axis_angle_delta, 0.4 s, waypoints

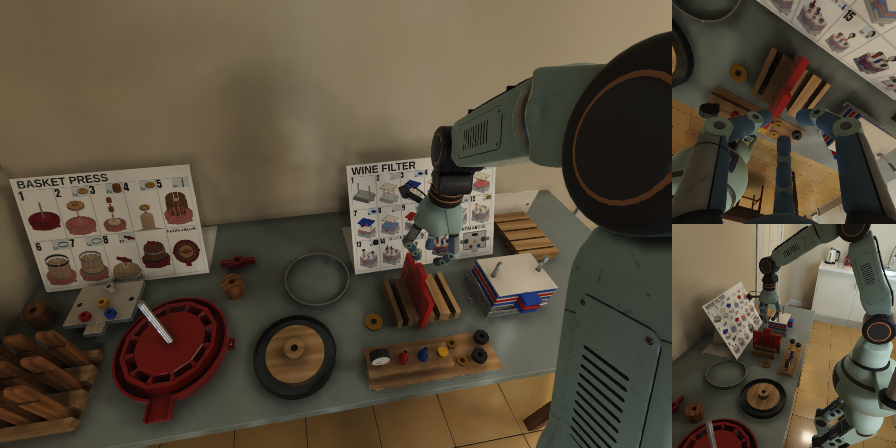R 461 -69 1049, -1 0 -100, 2 -100 0, 33, tips 0 -24 147, 21 12 146, -21 12 146. Base. Head -9 44. Camera 52 197 1561, 71 -11 -69, -15 -99 0

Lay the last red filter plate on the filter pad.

position: 0.0 0.0 -5.9; rotation: -0.80 -0.60 -0.01 0.7; gripper: 3.3; thumb: 0.0 0.0 0.0; index: -0.1 -0.1 0.0; middle: 0.0 0.0 0.0
base: 0.0 0.0 0.0
